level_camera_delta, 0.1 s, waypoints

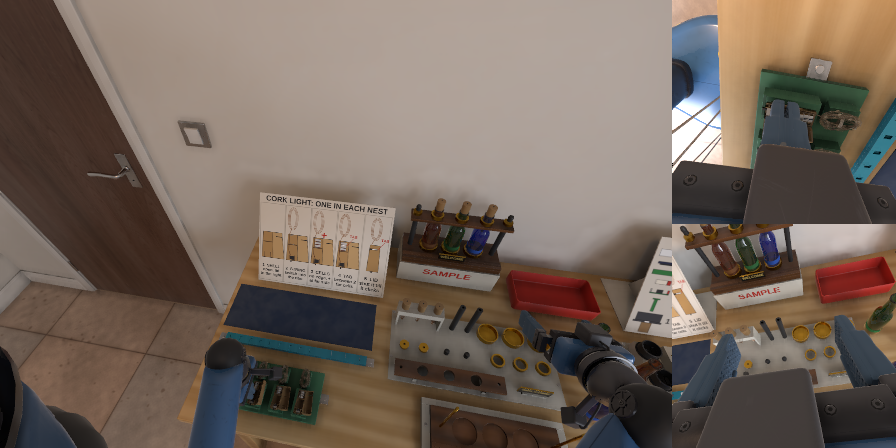R 399 563 276, 15 57 81, 98 0 -18, 94. L -220 889 257, 0 100 0, 18 0 98, 2. Base. Camera 946, 0 73 68, 100 0 0

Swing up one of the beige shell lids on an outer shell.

R500500500499500500500 L501508500500500500504 B500500500
